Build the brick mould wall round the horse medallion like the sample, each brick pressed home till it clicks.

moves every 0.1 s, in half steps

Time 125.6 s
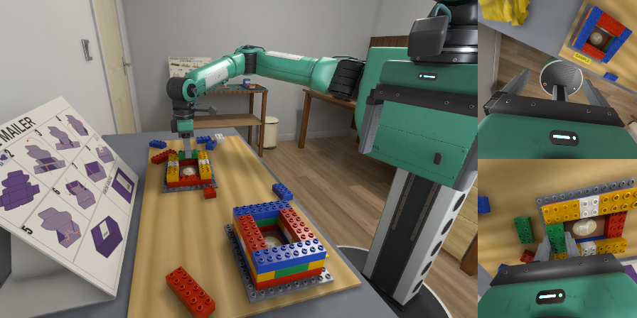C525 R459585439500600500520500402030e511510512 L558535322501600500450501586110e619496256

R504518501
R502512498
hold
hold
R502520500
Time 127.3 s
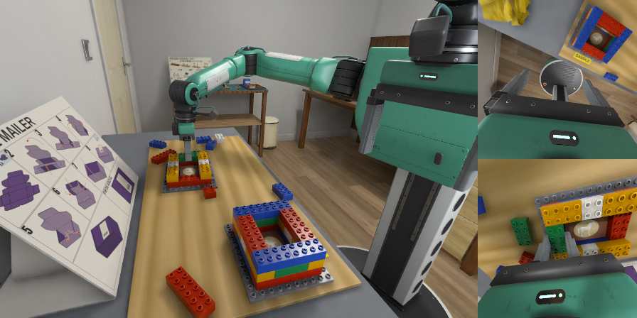C525 R459587439499600500520500402030e511511513 L558535322501600500450501586110e619497256

hold
hold
hold
hold
hold
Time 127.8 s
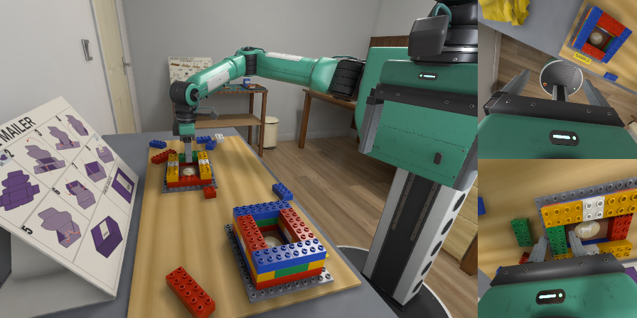C525 R459587439499600500520500402046e511512513 L558535322501600500450501586110e619496256

R502486500
R502472502
R502458523500506500500
R502456547500510500500
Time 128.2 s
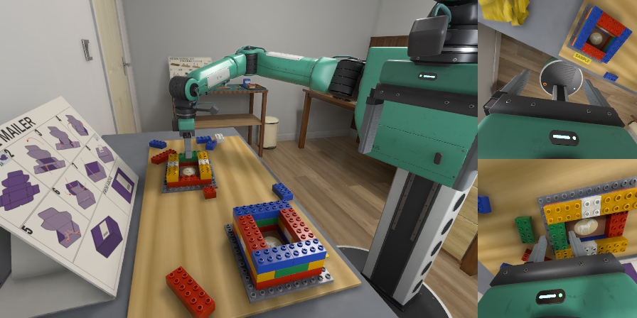C525 R459582441500600500518500402046e513511515 L558535322501600500450501586110e619496256

R501476569500514500500
R502502578500514500500
R502524565500512498500
R502532545500510498500
